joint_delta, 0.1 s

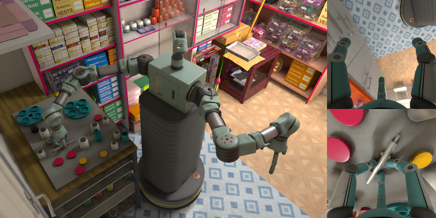R joints 86 40 -107 61 -107 84 -85, 599 -367 27, 0 0 -100, -16 -99 0, 29, tips 0 -22 147, 20 11 147, -20 11 147. L joints 102 41 70 115 36 119 72, 49 608 244, 0 0 -100, 0 -100 0, 142, tips 0 82 147, 71 -41 147, -71 -41 147. Torso joints 353. Base. Camera 949 682 1270, -55 -45 -70, -66 76 3

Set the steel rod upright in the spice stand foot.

R498499500498500498500481t500509496i488493494m513493494 L500499500500500500500500 B500500500
